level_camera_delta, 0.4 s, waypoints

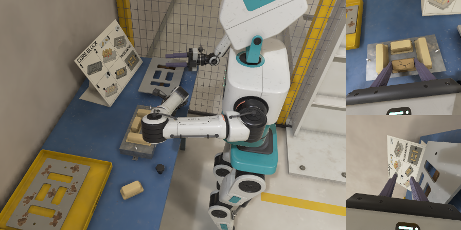R -28 1004 1369, -100 0 -4, 0 100 0, 47. L -101 1061 932, -50 86 10, 20 0 98, 75. Base. Camera 1942, 0 73 69, 100 0 0

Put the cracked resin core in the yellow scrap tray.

L500489500500500500490 B499500500
